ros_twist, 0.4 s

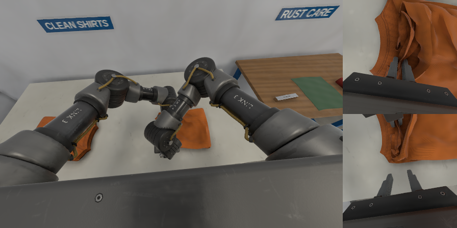R 305 11 94, 24 10 -97, -2 -99 -10, 40. L 462 -5 29, 1 7 -100, -2 -100 -7, 13. Base. Head -5 58. Camera 119 -6 735, 53 -5 -85, -9 -100 0

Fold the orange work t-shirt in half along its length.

right_twist: {linear: {x: 0.000, y: 0.000, z: 0.000}, angular: {x: 0.00, y: 0.00, z: 0.00}}
right_gripper: {position: 0.040}
left_twist: {linear: {x: 0.000, y: 0.000, z: 0.000}, angular: {x: 0.00, y: 0.00, z: 0.00}}
left_gripper: {position: 0.008}
cmd_vel: {linear: {x: 0.000, y: 0.000}, angular: {z: 0.000}}
head: {pan: 0.00, tilt: 0.00}
